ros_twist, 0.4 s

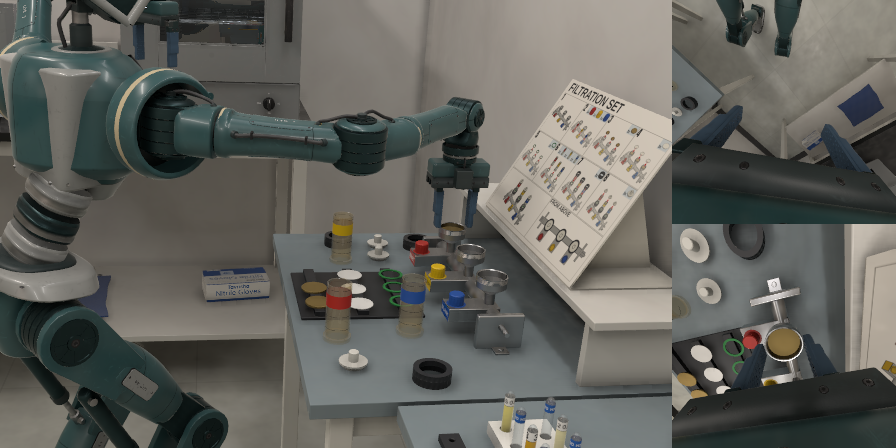R 544 -462 876, 0 -1 -100, 79 -61 0, 52. L 308 185 1120, 0 0 -100, 0 100 0, 110. Base. Camera -724 -1324 1391, 69 64 -33, 69 -72 5

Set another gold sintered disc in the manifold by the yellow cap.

right_twist: {linear: {x: -0.098, y: 0.037, z: 0.040}, angular: {x: 0.00, y: 0.00, z: 0.00}}
right_gripper: {position: 0.055}
left_twist: {linear: {x: 0.000, y: 0.000, z: 0.000}, angular: {x: 0.00, y: 0.00, z: 0.00}}
left_gripper: {position: 0.110}
cmd_vel: {linear: {x: 0.000, y: 0.000}, angular: {z: 0.000}}
